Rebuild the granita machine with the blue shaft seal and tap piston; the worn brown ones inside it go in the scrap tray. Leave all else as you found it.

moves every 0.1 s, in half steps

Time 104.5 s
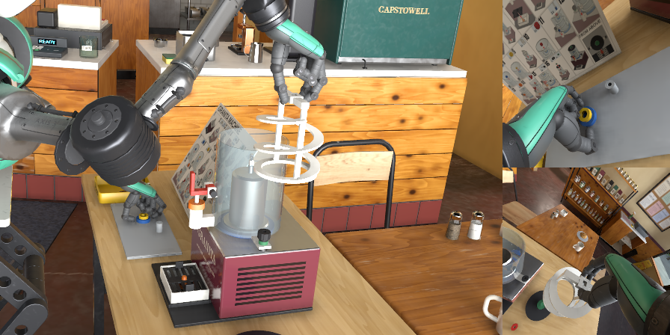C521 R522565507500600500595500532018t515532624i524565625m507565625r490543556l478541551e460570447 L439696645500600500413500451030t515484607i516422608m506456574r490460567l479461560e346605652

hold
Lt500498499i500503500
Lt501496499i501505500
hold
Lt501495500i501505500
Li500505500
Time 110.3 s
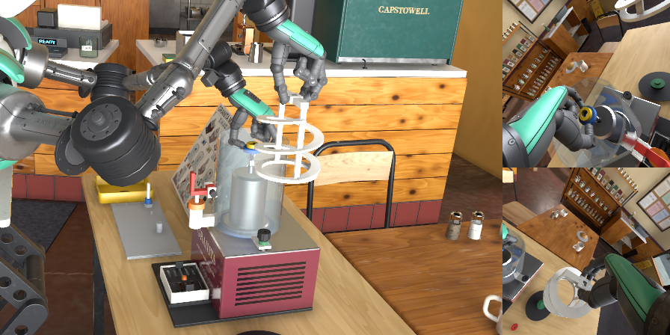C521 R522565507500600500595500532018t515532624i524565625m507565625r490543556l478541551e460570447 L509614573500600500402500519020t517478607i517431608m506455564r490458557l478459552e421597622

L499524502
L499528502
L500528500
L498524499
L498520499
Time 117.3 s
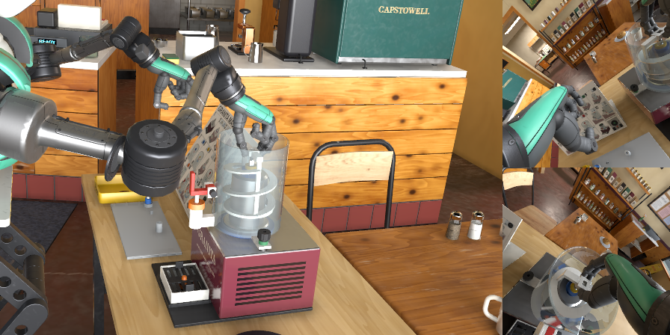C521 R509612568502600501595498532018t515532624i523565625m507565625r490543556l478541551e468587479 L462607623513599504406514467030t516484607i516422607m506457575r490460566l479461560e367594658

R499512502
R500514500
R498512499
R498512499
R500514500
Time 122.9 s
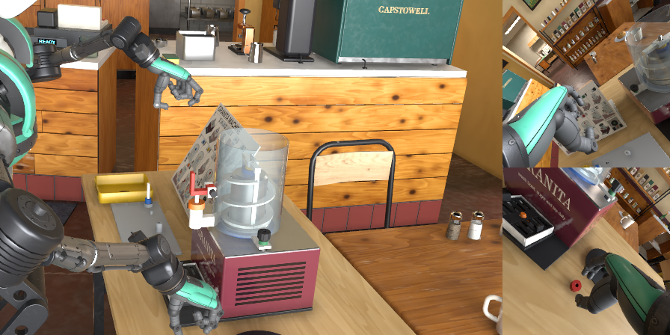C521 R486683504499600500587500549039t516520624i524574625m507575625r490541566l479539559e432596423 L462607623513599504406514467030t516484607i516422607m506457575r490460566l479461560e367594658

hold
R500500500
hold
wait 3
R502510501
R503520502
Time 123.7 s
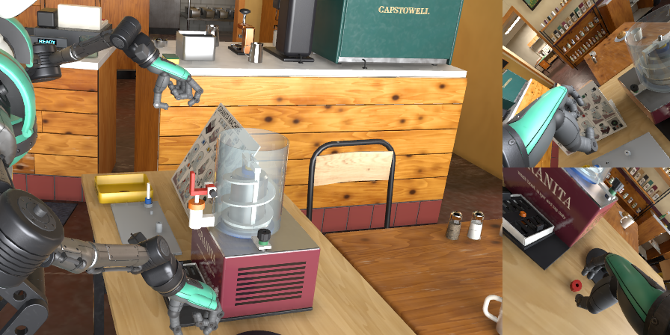C521 R486684504500600500587500549039t516520624i524574625m507575625r490541566l479539559e433597423 L462607623513599504406514467030t516484607i516422607m506457575r490460566l479461560e367594658

R501530503
R501532503
R502530501
R501524498
R498514499
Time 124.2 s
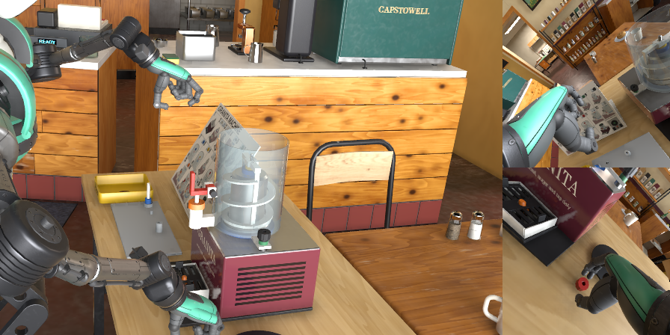C521 R487692504499600500587500549039t516520624i524574625m507575625r490541566l479539559e433601426 L462607623513599504406514467030t516484607i516422607m506457575r490460566l479461560e367594658

hold
hold
Rt499502500i500497500m500498500
Rt499504500i500495500m500495500
Ri500495500
Rt500503500i500495500m500495500
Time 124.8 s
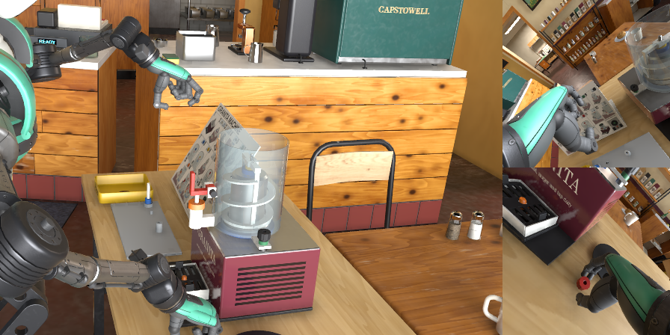C521 R486693504499600500587500549032t515523624i524570625m507571625r490541566l479539559e433602426 L462607623513599504406514467030t516484607i516422607m506457575r490460566l479461560e367594658

Rt500503500i500495500m500495500
Rt500503500i500495500m500495500
Rt500503500i500494500m500495500
Rt500503500i500494500m500495500
Rt500499500i500499499m500495500
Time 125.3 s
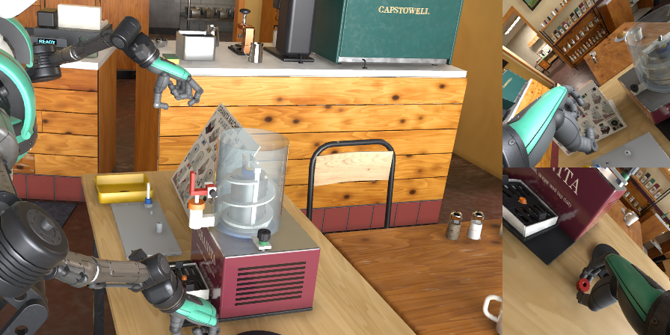C521 R486693504499600500587500549023t515526624i524563626m507563625r490541566l479539559e433602426 L462607623513599504406514467030t516484607i516422607m506457575r490460566l479461560e367594658

Rt500501500i500498499m499500500
Rt501508499i499496499m499498499r500500499l500500499
Rt502515497i499493499m500496498r500500497l500500497
Rl501500497
Rt501513497i499491498m500494498r500500497
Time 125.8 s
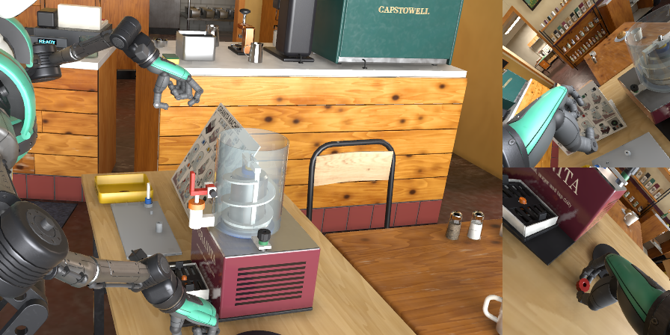C521 R486693504499600500587500549020t515527624i524562626m507562625r490541564l479539557e433601426 L462607623513599504406514467030t516484607i516422607m506457575r490460566l479461560e367594658

Rt501513497r500500497l501501498
Rt501514496l500500498
Rr500500497l500500498
Rt501515496m500494497r500500497l500500498
Ri498491497m500493497l500501498
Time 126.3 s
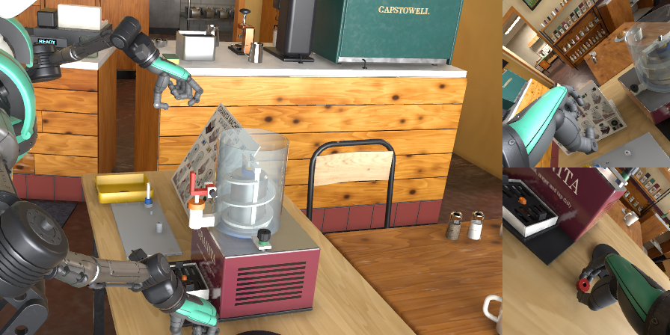C521 R486693504499600500587500549020t515527624i525562626m506562625r490540560l479539554e433601426 L462607623513599504406514467030t516484607i516422607m506457575r490460566l479461560e367594658

Rr500501497l500501498
R502502501t502515496
Rt502516496l500501499
Rt502517495i498491497r500501499l500501499
Rt502519495i498490497m499492497
Rl500501499
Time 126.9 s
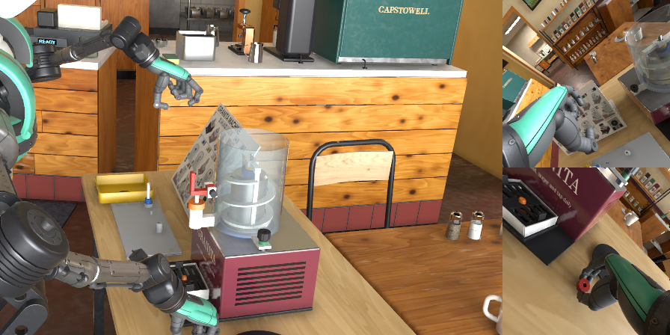C521 R487693504499600500587500549019t514527624i524561626m506562625r490542557l478541551e433602426 L462607623513599504406514467030t516484607i516422607m506457575r490460566l479461560e367594658

R500494500t502518495r499501499
R500482500
R500458500
R500432500
R502412501500498500500
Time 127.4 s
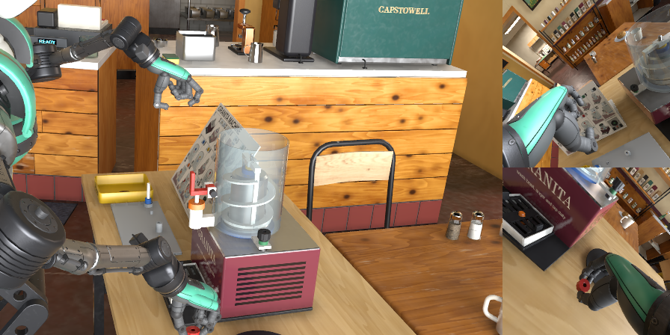C521 R487682504500600500587500549019t514527624i524561626m506562625r489543556l478542551e433597424 L462607623513599504406514467030t516484607i516422607m506457575r490460566l479461560e367594658

R502400504500496500500
R507394507500494500500
R511392509500492500500
R510392511500490500500
R510392511499490502500
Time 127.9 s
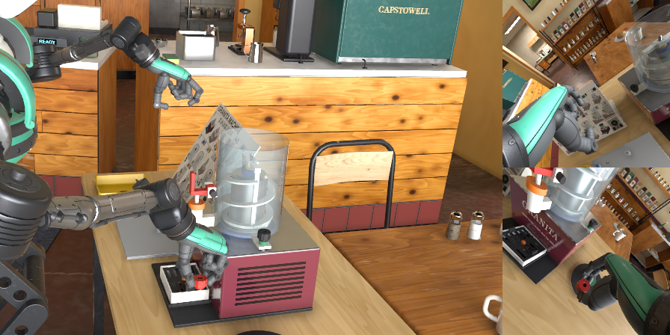C521 R488653506500600500584500555019t514527624i524561626m506562625r489543556l478542551e431585419 L462607623513599504406514467030t516484607i516422607m506457575r490460566l479461560e367594658

R510392511499490502500
R511392512500490500500
R511392512500490500500
R511394512500490500500
R510394514500490500500
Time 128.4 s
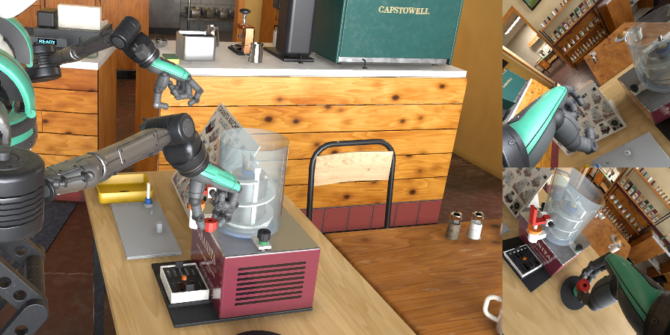C521 R491627509500600500579499562019t514527624i524561626m506562625r489543556l478542551e432579419 L462607623513599504406514467030t516484607i516422607m506457575r490460566l479461560e367594658

R513394517499490502500
R514398530499488502500
R518406547498488499500
R522422566498488499500
R526440583500486500500t502513496i498492497m500495498
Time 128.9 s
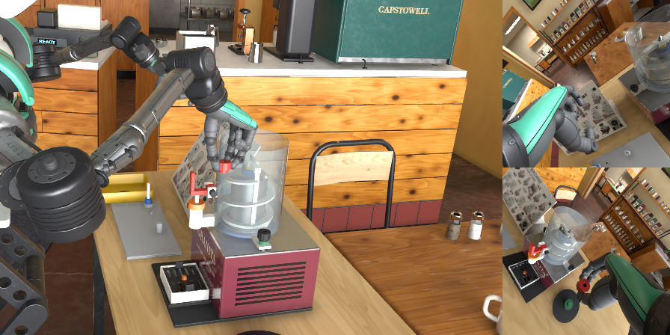C521 R495601519500600500572500570019t514527624i524561626m506562625r489543556l478542551e446583430 L462607623513599504406514467030t516484607i516422607m506457575r490460566l479461560e367594658

R527458595500484500500
R528476601500486500500
R526486604501488498500t503515496
R526490604501488498500t503516496i498491497m500494498
R526492604499488497500t502518496i498490497
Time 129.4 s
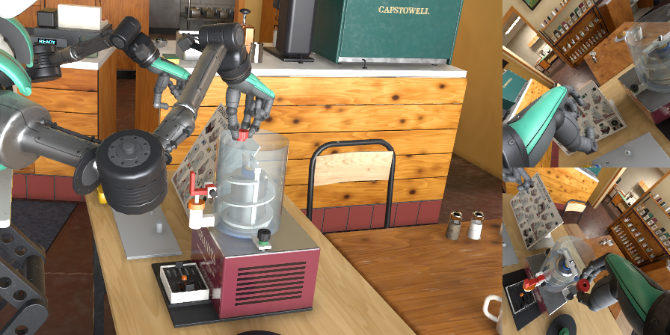C521 R503594549499600499561501579020t515527624i524561626m506561625r489543556l478542551e464585457 L462607623513599504406514467030t516484607i516422607m506457575r490460566l479461560e367594658

R526494604499488497500t502519495m500493497
R524504593501488498500
R520522572503490499500i498489496
R514542545
R507558519502498497500
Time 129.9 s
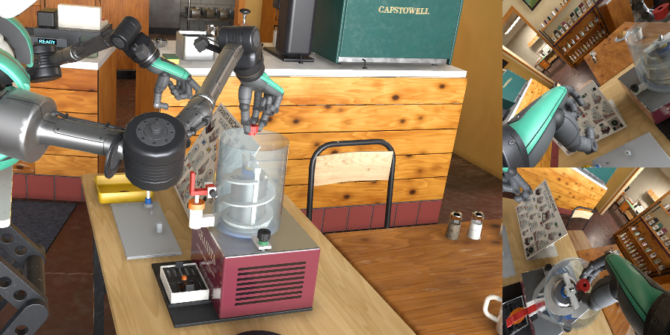C521 R508598568499600499554501584019t515527624i524562626m506562625r489543556l478542551e468584476 L462607624513599504406514467030t516484607i516422607m506457575r490460566l479461560e367594658

R502558504
R501544498t501513497i499492498m500496499
R501526498
R500512500
Ri498491497m500495498
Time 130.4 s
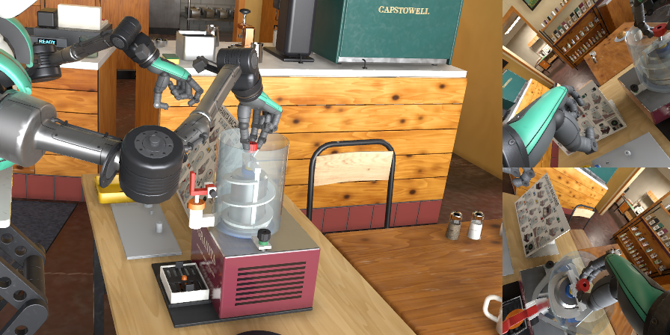C521 R509608569501600500554500584020t515527624i525562626m507562626r489543556l478542551e467588475 L462607623513599504406514467030t516484607i516422607m506457575r490460566l479461560e367594658

hold
hold
hold
R503502499502500501500
R503506499
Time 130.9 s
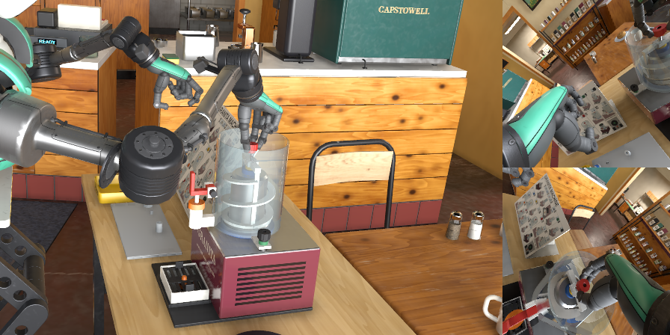C521 R509609569500600500554500584020t515527624i524561626m507562625r489543556l478542551e467588475 L462607623513599504406514467030t516484607i516422607m506457575r490460566l479461560e367594658

R503510499
R501512498500502500500
R500510500
R500510500
hold
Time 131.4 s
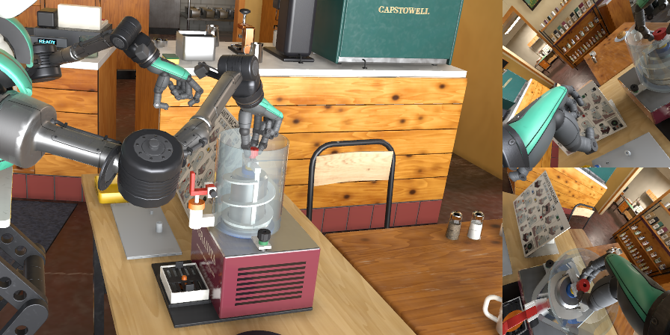C521 R509612569500600500554500584020t515527624i524561626m507562625r489543556l478542551e467590474 L462607623513599504406514467030t516484607i516422607m506457575r490460566l479461560e367594658

hold
Rt502514496
hold
hold
Rm500494498
hold
R496498500
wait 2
Rt502517496i498490497m499493497
Rt502518495m499492497
R497498501499506502500
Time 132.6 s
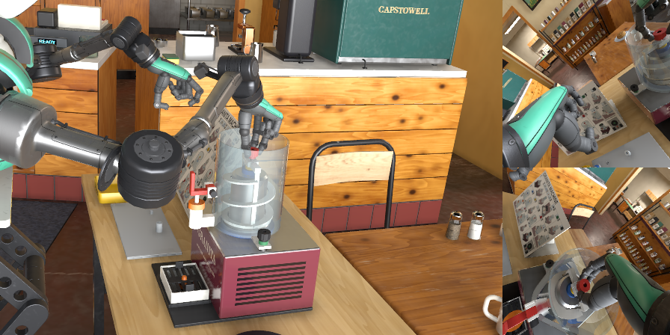C521 R509611569500600501555499584019t514527624i524562626m506562625r489543556l478542551e467590474 L462607623513599504406514467030t516484607i516422607m506457575r490460566l479461560e367594658

R497498501499546502500
R497498501500588500500t503518495
R497498501500608500500
R497498501500612500500e504490569
R497498501498614499500e504466579
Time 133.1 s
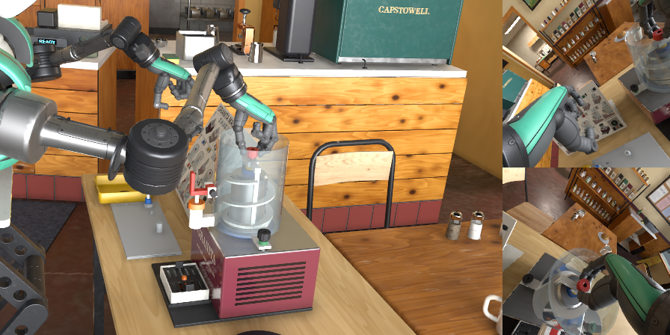C521 R509612569499600501597501526019t514527624i524561626m506562626r489543556l478542551e468588482 L462607623513599504406514467030t516484607i516422607m506457575r490460566l479461560e367594658

R496498502497614501500e503434585
R497498501497614501500e496420592
R497498501498614499500e484420596
R498498499498614499500e471432605
R498498499497606501500t503513496i498492497m500493497e458440606
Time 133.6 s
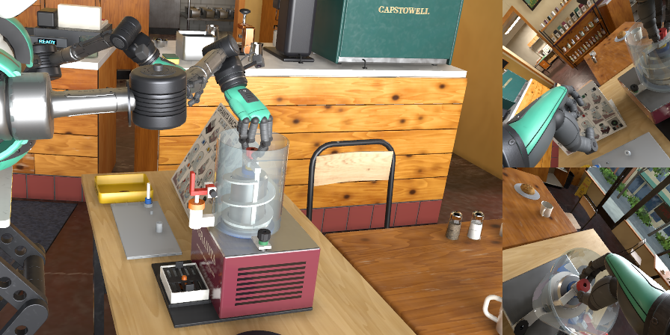C521 R509612569499600501563501422019t514527624i524562626m506562626r489543556l478542551e465569506 L462607623513599504406514467030t516484607i516422607m506457575r490460566l479461560e367594658

R497498498498568499500t501505499i499497499m500498499
Rt499500500i500501500m500501500e487482520
R497498498500504500500t499499500i500501500m500501500
R497498498500494500500t500498500i500502500m500502500e500484496
R498498499500456500500t500498500i500502500m500503500e511460457 Le500498500
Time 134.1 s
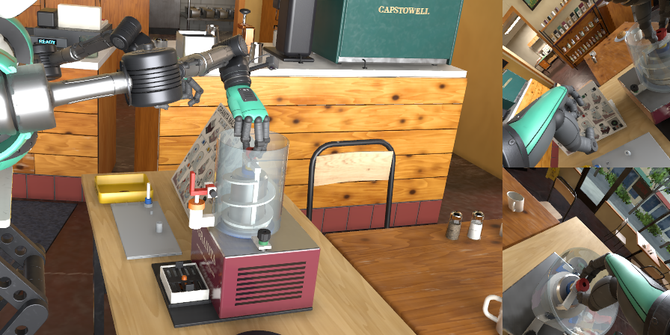C521 R509612569500600500551500414024t514525624i524565626m506565626r489543556l478542551e461563514 L462607623513599504406514467030t516484607i516422607m506457575r490460566l479461560e367594658

R500500500499412502500t500495500i500506500m500507500r500499501l500499501
R498500496499392502500i499508499r501497503
R498500496501388503500t501498500i499506499r500498506l501498505
R499498497502388501500i500502500r500499504l501499504
R500500500502388501500t501501500r500500503l501499506
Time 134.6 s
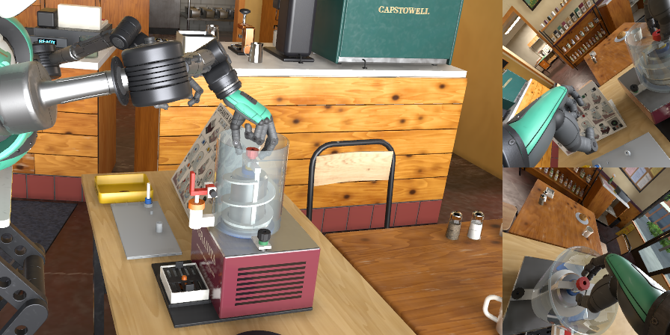C521 R508612568499600500600501496035t515521624i524572626m506571626r490540561l478540555e467556489 L462607623513599504406514467030t516484607i516422607m506457575r490460566l479461560e367594658

R499500502502390501500i500499500r500500502
R500498500502390501500r500500502l500499504
R500498500502394501500r500500502l500500502
R503498499503402499500t500501500i500499500m500498500r500500503
R504498500503432499500t500505500i500495500m500494500
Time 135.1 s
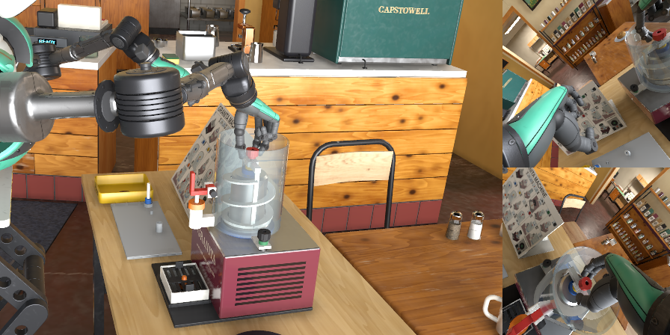C521 R508612568500600500561500579033t515523624i524571625m506571626r490540565l478539560e467562470 L462607623513599504406514467030t516484607i516422607m506457575r490460566l479461560e367594658

R504498500502470501500m500499500
R502498501502492501500t500505500i500495500
Rt500504500i500495500
R498500499500498500500t500504500i500495500
R499500497500500500500t500504500i500499500
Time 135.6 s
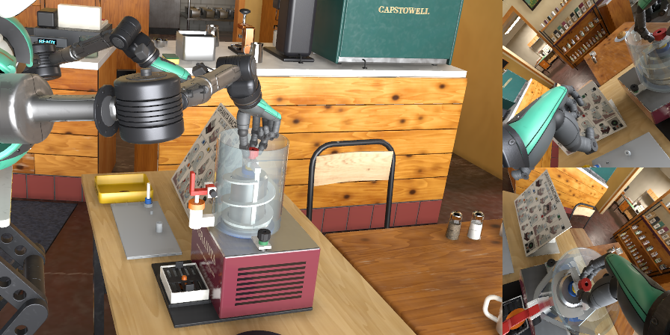C521 R508612569500600500554500584022t515530624i524565626m506570626r490540566l478539560e467564469 L462607623513599504406514467030t516484607i516422607m506457575r490460566l479461560e367594658

R501500498500528500500t500504500
R501500498500564500500t500501499i500496499m500498499
R500500500500590500500t500507498i499492498m500495498r500500499l501500499
R501500498500604500500t501513496i498489497m500492497r500500497l501500497
R503498499498610499500t502515495i497488496m500491497
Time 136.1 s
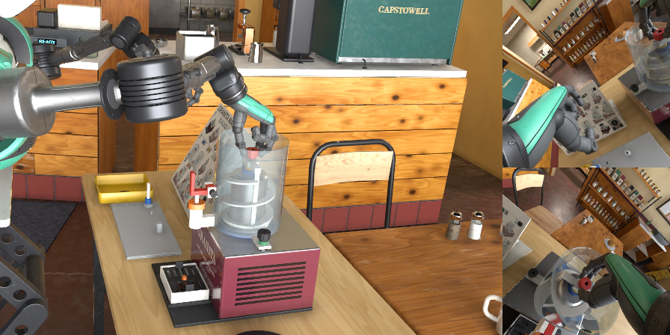C521 R508612569499600501596501529019t515532624i525564626m506568625r490540564l479540558e467558476 L462607624513599504406514467030t516484607i516422607m506457575r490460566l479461560e367594658

R502498497498612499500r500500497
R502498497499612497500r500500497l501500498
R500496496499612497500i498489497m499494498l501500498
R499496494498614499500t500516495r500500497l500500498
R499496494498614499500i498490497l500500498
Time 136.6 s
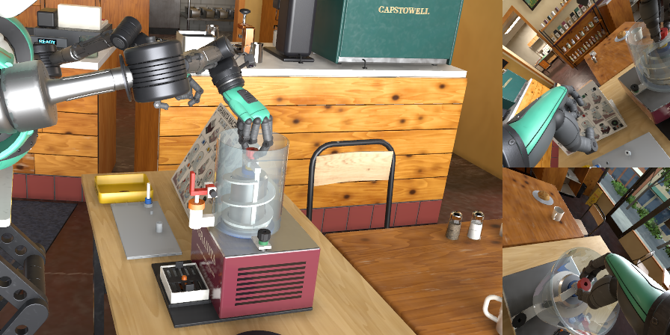C521 R509612569500600501573501432019t517531624i524563626m506566625r490540560l479540555e465558502 L462607624513599504406513467030t516484607i516422607m506457575r490460566l479461560e367594658

R499496494500594500500t500510497i499494498m500498499l500500499
R497496493500552500500t500502500i500499500m501500500r500500501l501500501
Rt500499500i500501500m501501500
R497496493500502500500t500499500i500502500m500502500
R498498496500484500500t499500499i499503499m500503500e504484486 Le500498500
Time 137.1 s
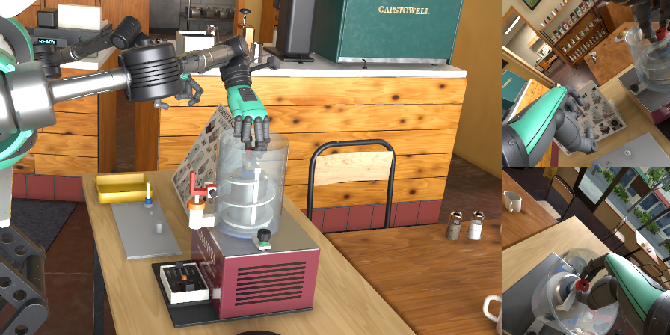C521 R508612569500600500547500412025t518526625i525565626m506568625r490540561l479540555e461561515 L462607623513599504406514467030t516484607i516422607m506457575r490460566l479461560e367594658

R500500500499440502500t499500499i500503500m500504500e514462445
R501502498499404502500t498497499i500506500m500504500r500500502l500500501
R498502496501390503500t498495500i500505500r500500503l500500502
R497500498501386503500t497495500m500500501r500501503l500500503e521490388
R497498501502386501500t499498501i499501500r500501503
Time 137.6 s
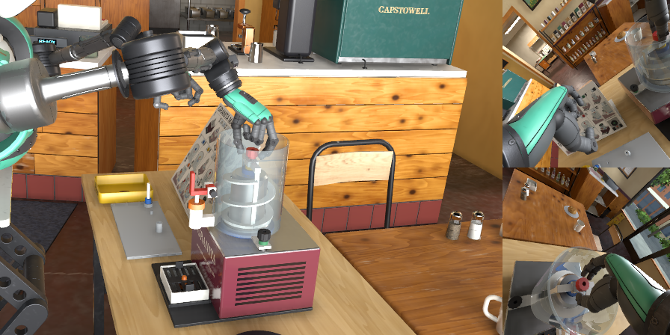C521 R509612568500600500596500471034t515522624i524571625m506572625r490540563l479540557e466554493 L462607623513599504406514467030t516484607i516422607m506457575r490460566l479461560e367594658

R497500501502386501500r500500502l500500502
R497500501502386501500t500501500r500500502
R497500501502388501500
R499498502502394501500m500501500
R502498501502406501500t500503500i500497500m500497500
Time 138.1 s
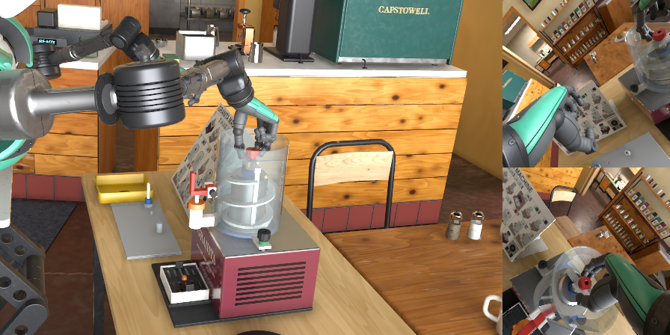C521 R508612568500600499570501572034t515522624i524571625m506571626r491540566l479540559e467559471 L462607623513599504406514467030t516484607i516422607m506457575r490460566l479461560e367594658

R502498501503440499500t500505500i500495500m500494500
R502498501504474500500t500505500i500495500
Rt500505500i500495500m500499500
Rt500504500i500494500
Rt500504500i500499500
Rt500503499i500497499m500496499
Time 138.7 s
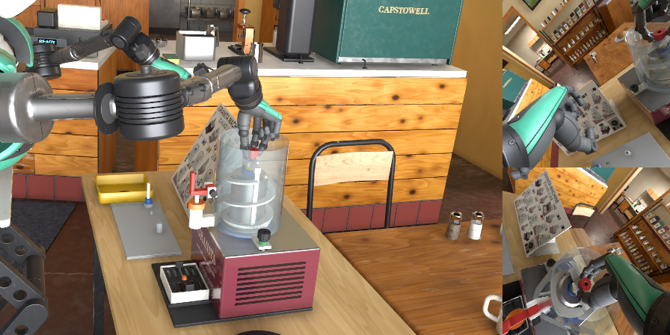C521 R509612569499600500555500584023t515529625i524566626m506568626r491540566l479540559e467563469 L462607623513599504406514467030t516484607i516422607m506457575r490460566l479461560e367594658

R498498499500506500500t501509498i499494498m500493498r499500498l500500499
R498498499498538499500t501514495i499490497m500490496r500500497l500500497
R498498499498572499500t502516495i498490497e500480519
R498498499501594498500i498489497m499490496r500500497
R498498499501606498500m499490497r500500497l501501498
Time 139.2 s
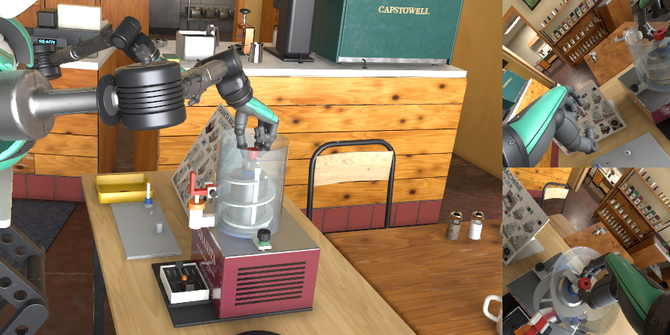C521 R508612569499600500580501560020t515531624i524566626m507566625r490540563l479540556e467559473 L462607624513599504406513467030t516484607i516422607m506457575r490460566l479461560e367594658

R500496500498612499500l501501498
R501496498498614499500r500500497l501501498
R499496497498614499500m500492497l500500498
R499496497498612499500t501516495r500501497l500500498
R499496497498612499500
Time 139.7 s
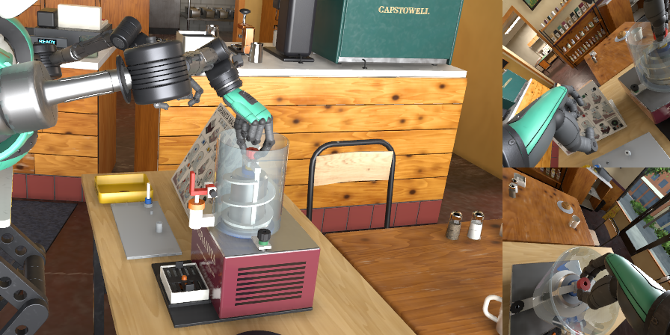C521 R508612569499600501588501452019t516530624i524565626m506564625r490540559l479541553e465557498 L462607624513599504406514467030t516484607i516422607m506457575r490460566l479461560e367594658

R499496497499612497500t500516495l500500498
R498496496498584499500t500508498i499496499m500497499l500500499
R498496496498538499500t501500500i500501500m500501500r500499501l500500501
Rt500499500i500501500
R499496494500500500500t500499500i500502500m500502500
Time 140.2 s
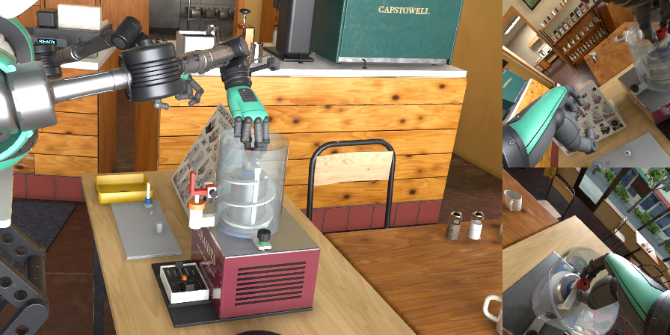C521 R508612569500600500546500411023t517528625i524566626m506565625r491540558l478541553e460561515 L462607624513599504406513467030t516484607i516422607m506457575r490460566l479461560e367594658

R500496496500472500500t500499500i500502500m500503500e507476474
R503500499500428500500t500498500i500504500m500504500
R501502498500398500500t499495500i500505500m500505500r500500503l500499502
R499504497499388502500r500500504l500499504
R498498499501388503500t499497500i500502500r500499503
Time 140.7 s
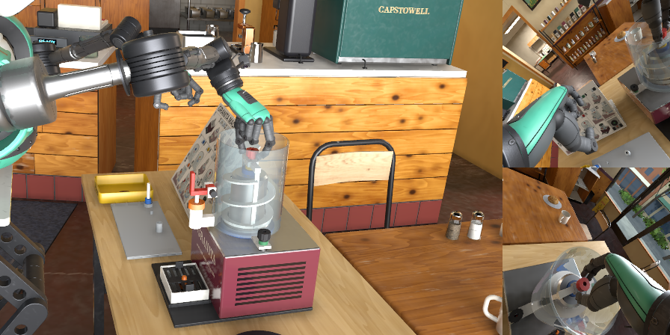C521 R509612569500600500591500458033t516523625i524571626m506571625r491540561l478540555e465554497 L462607623513599504406513467030t516484607i516422607m506457575r490460566l479461560e367594658

R498498499502388501500r500500502l501499504
R497498501502388501500r500500502
R497500501502388501500l500500502
R500500500502392501500r499500502
R503498499502400501500
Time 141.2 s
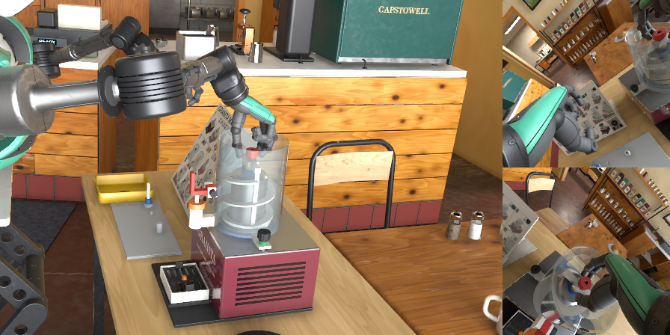C521 R508612569499600499583501556034t515522625i524572626m506571625r490540564l479539559e467558473 L462607623513599504406514467030t516484607i516422607m506457575r490460566l479461560e367594658

R503498499503416499500t500505500i500495500m500496500r500501502
R502498501503452499500t500506500i500494500m500495500
R502500501502484501500i500494500m500495500
R500500500502496501500t499505500i500494500m500499500
Rt499505500i500493500
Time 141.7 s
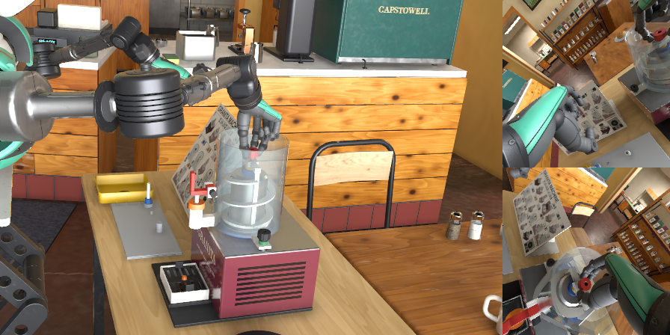C521 R508612569500600500555500583024t516528625i524566626m506567626r490541566l478539559e467562469 L462607623513599504406514467030t516484607i516422607m506457575r490460566l479461560e367594658

Rt500505500i500498500
R498500499500510500500t500502499i499496499m500498499
R498500499500544500500t501508497i498493497m500494498r500500498l501500499
R500500500500578500500t501514495i498489496m500491497r500500497l501500497e501482524
R501500498500598500500t502516495i498489496m499490496
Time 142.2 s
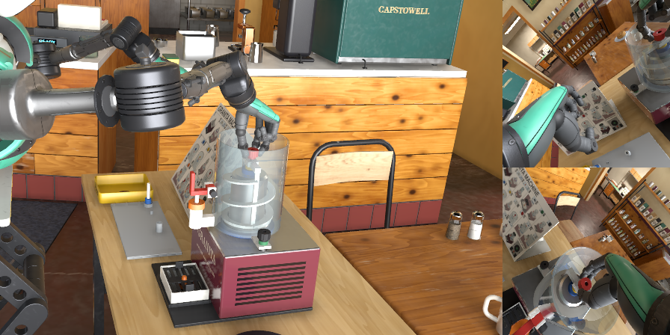C521 R508612569500600500571500570020t515531624i524564626m506567625r490541565l479539559e467560471 L462607623513599504406514467030t516484607i516422607m506457575r490460566l479461560e367594658

R501498498500608500500r500500497l501500497
R502496497498612499500r499500497
R500496496498614499500m500491497l500500498
R500496496498614499500r500500497l500500498
R499496494498614499500
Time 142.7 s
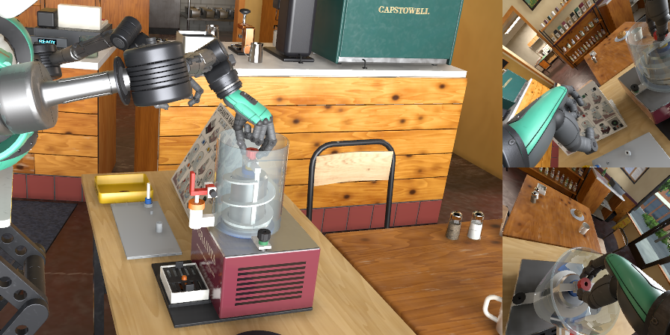C521 R508612569499600501597501478018t516531624i524563625m506566625r490540561l479539555e466556494 L462607624513599504406514467030t516484607i516422607m506457575r490460566l479461560e367594658

R499496494498612499500t500516495m500493498r500501497l500501498
R499496494498608499500t499514496i499491498m500494498r500500498l500500498
R496496495498576499500t499506498i499497499m500498499r499500500l501500500
R496496495498532499500t500501500i500501500m500501500r500500502l500499501
Rt500499500i499502500m500501500
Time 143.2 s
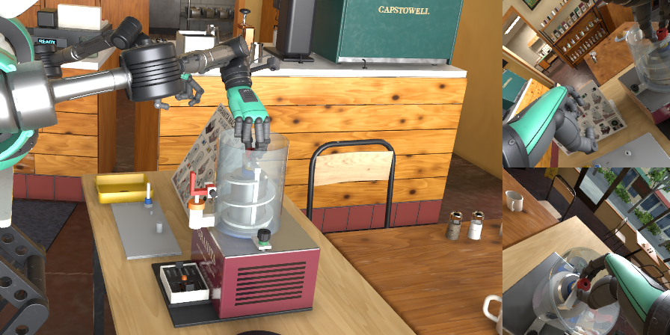C521 R509612569500600500546500411020t517529624i524563626m507565625r490540558l479540553e460561515 L463607624513599504406513467030t516484607i516422607m506457575r490460566l479461560e367594658

R496496495500498500500t500499500i500502500m500502500l500500501
R499498497500462500500t499499500i500502500m500503500
R501500498501418503500t498497499i500505500m500505500
R501502498501394503500t497495499i500506500r500500502l500500502
R499500497502386501500l500500504
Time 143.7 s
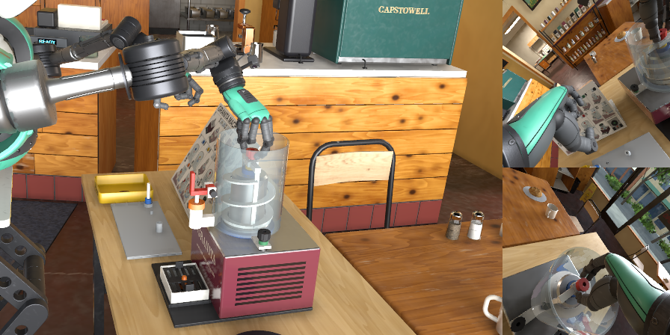C521 R509612569500600500575500434029t517525624i524568626m507570625r490541560l479539554e465557501 L462607624513599504406514467030t516484607i516422607m506457575r490460566l479461560e367594658

R498500499500386500500t499498500r500500502
R497500501500386500500r500500502l500500503
R496500502501386503500r500500502
R497500501501386503500r500500502
R500500500502392501500r500500502l501500501
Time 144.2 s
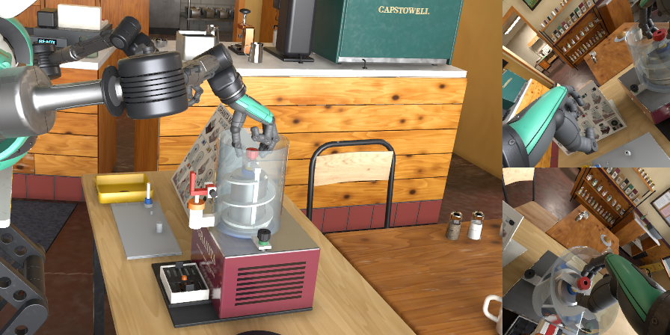C521 R508612568499600499591501542034t515522624i524572626m507571625r490541564l478539559e467558476 L462607623513599504406514467030t516484607i516422607m506457575r490460566l479461560e367594658

R500498500504398500500r500500502
R502496501504420500500t500505500i499494500m500495500
R502498501503458499500
R499498502503486499500i500494500m500495500
Rt500504500i500499499m500501500
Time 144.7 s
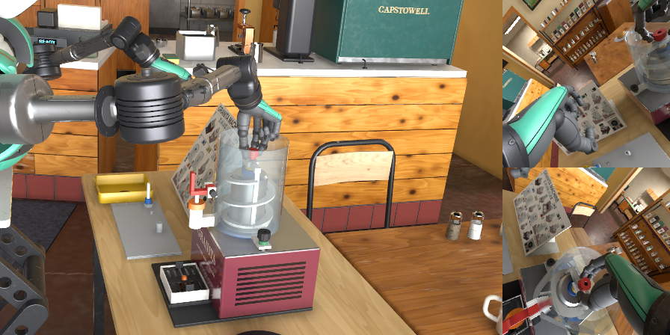C521 R509612569500600500554500584026t515527624i524567626m507568625r490541566l479539560e467564469 L462607623513599504406514467030t516484607i516422607m506457575r490460566l479461560e367594658

hold
Rt500504500
Rt499504500
R500500500500520500500i500501500
R500500500499558502500t500501499i500499500m500498499
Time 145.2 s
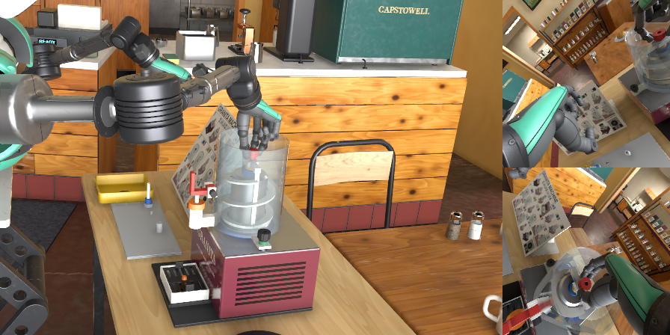C521 R508612569500600501556500583023t515530624i524568625m507570626r490541566l479539560e467563469 L462607623513599504406514467030t516484607i516422607m506457575r490460566l479461560e367594658

R500500500500586500500t501507497i499496499m499495498r500500499l500500499
R502498501498600499500t502513496i499492499m499492498r500500497l500500497
R502498501498608499500t503515496i499491498m500492498
R502498501499614497500m500494498r500500497l501500497
R502496501499614497500t503516495m500494498r500500497l501501498
